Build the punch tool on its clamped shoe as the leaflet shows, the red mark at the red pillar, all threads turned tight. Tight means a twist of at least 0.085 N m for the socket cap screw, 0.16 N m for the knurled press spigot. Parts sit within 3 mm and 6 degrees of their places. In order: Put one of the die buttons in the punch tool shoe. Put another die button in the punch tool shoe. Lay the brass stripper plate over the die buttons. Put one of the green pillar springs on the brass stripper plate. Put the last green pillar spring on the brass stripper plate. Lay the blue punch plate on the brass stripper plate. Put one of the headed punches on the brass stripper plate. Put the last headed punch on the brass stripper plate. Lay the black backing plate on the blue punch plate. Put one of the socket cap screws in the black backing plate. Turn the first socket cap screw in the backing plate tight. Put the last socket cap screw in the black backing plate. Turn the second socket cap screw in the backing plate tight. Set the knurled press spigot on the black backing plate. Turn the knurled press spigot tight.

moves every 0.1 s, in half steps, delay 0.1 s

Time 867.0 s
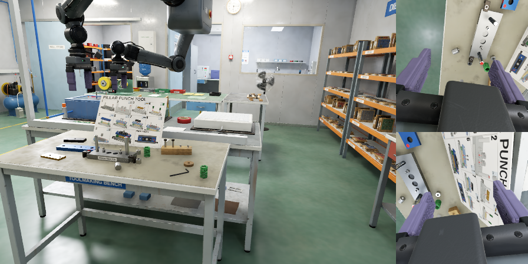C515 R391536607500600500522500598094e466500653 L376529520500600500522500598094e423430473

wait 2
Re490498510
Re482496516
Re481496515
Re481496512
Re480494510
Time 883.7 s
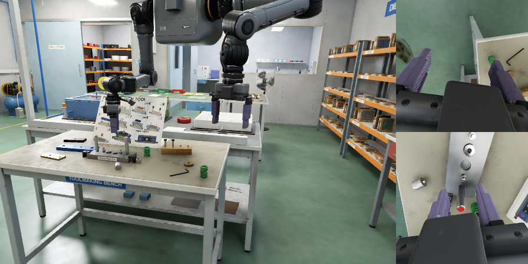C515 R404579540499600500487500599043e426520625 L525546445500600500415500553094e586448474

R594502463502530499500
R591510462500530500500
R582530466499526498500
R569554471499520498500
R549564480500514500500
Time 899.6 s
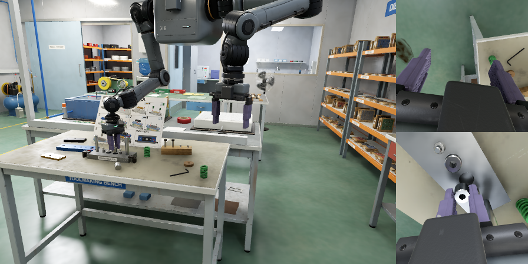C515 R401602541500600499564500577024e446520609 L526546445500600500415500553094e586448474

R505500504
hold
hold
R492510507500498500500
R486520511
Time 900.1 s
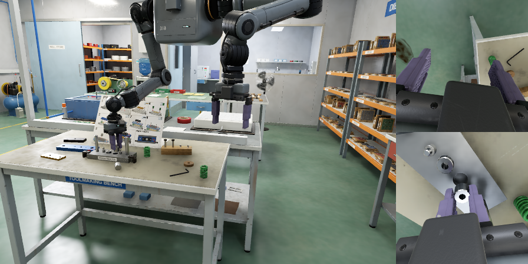C515 R402602542501600499566500575024e449519610 L526546445500600500415500553094e586447474

R484526512
R484532512e497502499
R484536512502500508500e493504504
R484542512e495504503
R484546512e499502498
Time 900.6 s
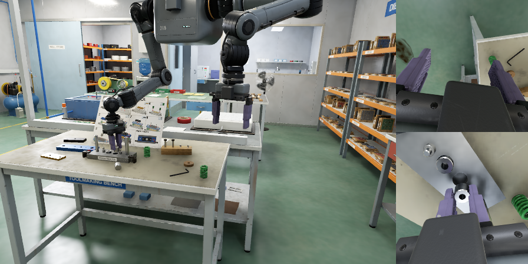C515 R402602542506600499565497576024e449519609 L526546445500600500415500553094e586447474

R498500501500500500500e502500499 L498500501
hold
hold
hold
hold
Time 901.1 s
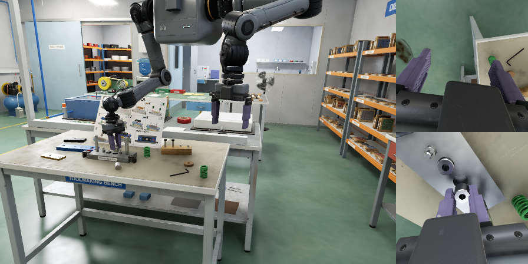C515 R401602542506600499565497576024e448519609 L525546445500600500415500553094e586448474

R502494499
R502488499
hold
hold
hold
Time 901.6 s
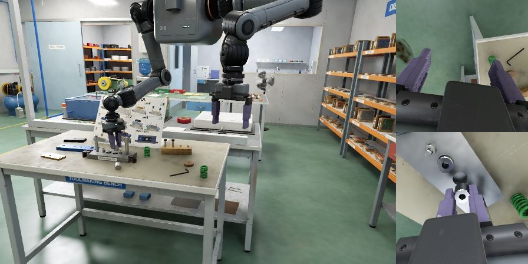C515 R402601542506600499565497576024e448519610 L526546445500600500415500553094e586448474

hold
R493514504501500506500
R487526510500502512500
R492524510501502509500
R498518504
R499514498
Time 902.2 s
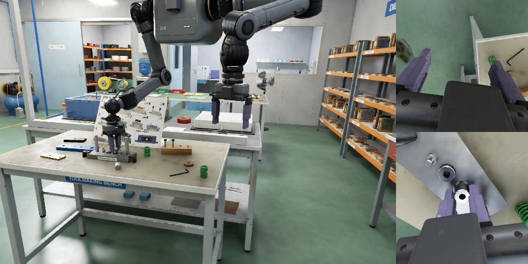C515 R400605544501600500566500575024e448519610 L526546445500600500415500553094e586448474

R500512500
R500510500
R500510500e500500500
Re498500504
R500502500
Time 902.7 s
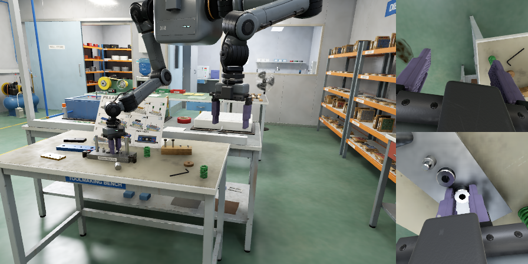C515 R400608544500600500566500575024e449519609 L526546445500600500415500553094e586448474

hold
hold
R500502500500500500511
R500500500
hold
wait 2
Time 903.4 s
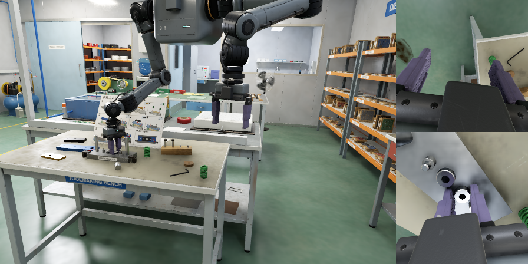C515 R400608544500600500566500575034e448519609 L526546445500600500415500553094e586448474

hold
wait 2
R498482501500500500532
R497450499
R490422499500498500500
R481406500
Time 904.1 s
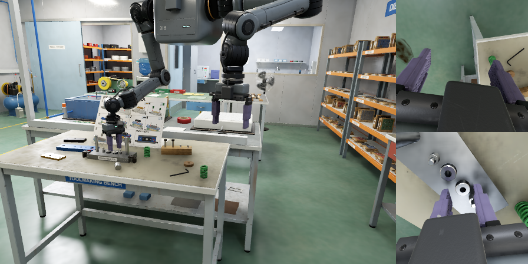C515 R399601543500600500566500575044e447519612 L526546445500600500415500553094e586447474

R461408500500494500500
R433424497500490500500
R414448495502488499500
R399470495502486499500
R392488494500484500500
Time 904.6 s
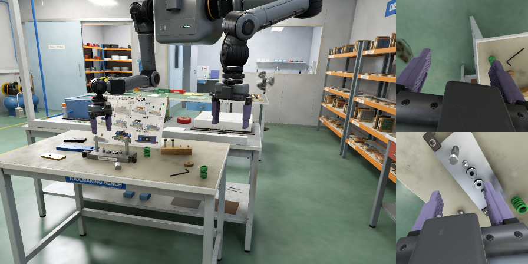C515 R383581543500600500560500580067e431521617 L526546445500600500415500553094e586447474

R392498494500484500500
R393500496500484500500
R389498496501484502500
R389502496501484502500
R390506495498484501500
